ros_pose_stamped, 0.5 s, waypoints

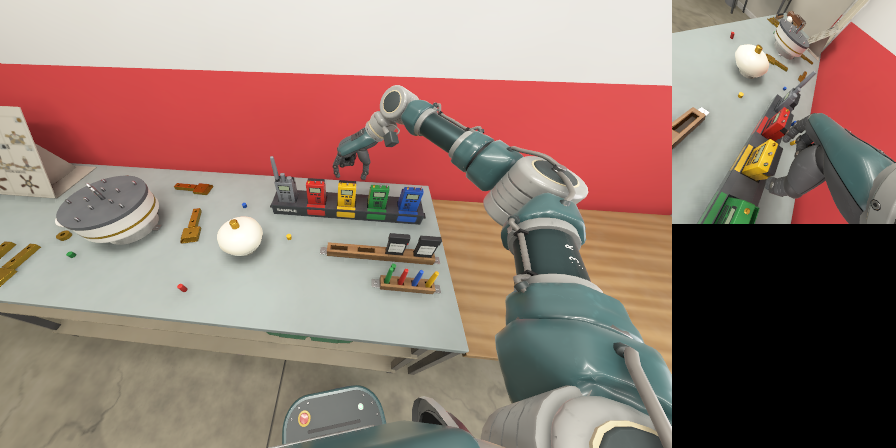R 657 -142 959, 1 0 -100, 27 96 0, 41, tips 15 8 125, 15 84 126, 7 44 64, -10 42 57, -22 42 51. Base. Head -9 50. Camera 132 -15 1378, 63 -10 -77, -16 -99 0
pose: {position: {x: 0.6566, y: -0.1423, z: 0.9585}, orientation: {x: 0.138, y: 0.990, z: 0.000, w: 0.006}}
gripper: {position: 0.0405}
thumb: {thumb_x: 0.0155, thumb_y: 0.0083, thumb_z: 0.1246}
index: {index_x: 0.0153, index_y: 0.0835, index_z: 0.1256}
middle: {middle_x: 0.0065, middle_y: 0.0441, middle_z: 0.0642}
ring: {ring_x: -0.0103, ring_y: 0.0421, ring_z: 0.0571}
little: {little_x: -0.0223, little_y: 0.0417, little_z: 0.0513}
base: {forward: 0.0000, left: 0.0000, turn_left: 0.000}
head: {pan: -0.161, tilt: 0.874}

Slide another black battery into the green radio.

pose: {position: {x: 0.4855, y: -0.2219, z: 0.9568}, orientation: {x: 0.134, y: 0.991, z: 0.000, w: 0.003}}
gripper: {position: 0.0446}
thumb: {thumb_x: 0.0156, thumb_y: 0.0057, thumb_z: 0.1246}
index: {index_x: 0.0153, index_y: 0.0864, index_z: 0.1256}
middle: {middle_x: 0.0065, middle_y: 0.0438, middle_z: 0.0740}
ring: {ring_x: -0.0102, ring_y: 0.0406, ring_z: 0.0651}
little: {little_x: -0.0210, little_y: 0.0396, little_z: 0.0585}
